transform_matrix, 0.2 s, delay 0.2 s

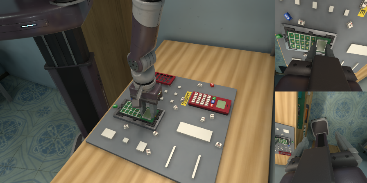R 341 -77 287, 0 0 -100, 0 -100 0, 94. L 247 398 47, 0 0 -100, 46 89 0, 31. Base. Camera 716 427 572, -74 -9 -67, -1 99 -12
right matrix: 1.000 0.000 -0.002 0.341 0.000 -1.000 -0.001 -0.077 -0.002 0.001 -1.000 0.287; gripper: 0.094
left matrix: -0.887 0.462 -0.001 0.247 0.462 0.887 -0.003 0.398 0.000 -0.003 -1.000 0.047; gripper: 0.031
base: 0.000 0.000 0.000

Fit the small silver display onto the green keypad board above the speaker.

right matrix: 1.000 0.000 -0.001 0.342 0.000 -1.000 0.000 -0.076 -0.001 0.000 -1.000 0.287
left matrix: -0.891 0.454 -0.002 0.247 0.454 0.891 -0.004 0.398 0.000 -0.004 -1.000 0.046; gripper: 0.046
